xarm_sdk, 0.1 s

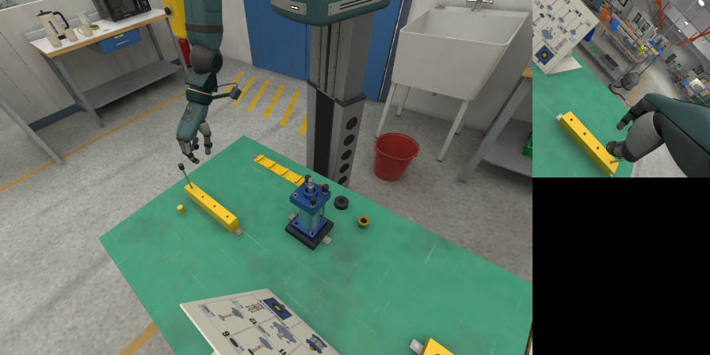R 549 262 215, 0 0 -100, 90 44 0, 14, tips 15 26 124, 15 68 125, 6 43 74. Base. Camera 581 817 645, -24 -65 -72, -89 45 -11
arm.set_servo_cartesian([548.8, 261.6, 215.3, 180.0, -0.2, 116.2])
arm.set_gripper_position(123)
arm.move_thumb(15.4, 26.5, 124.3)
arm.move_index(15.0, 67.5, 125.2)
arm.move_middle(6.3, 43.3, 73.7)
base.move(0.0, 0.0, 0.0)

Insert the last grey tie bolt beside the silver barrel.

arm.set_servo_cartesian([585.0, 220.9, 208.2, 179.8, 0.0, 111.3])
arm.move_thumb(15.6, 26.1, 124.4)
arm.move_index(14.8, 67.3, 125.2)
arm.move_middle(6.2, 43.4, 73.9)
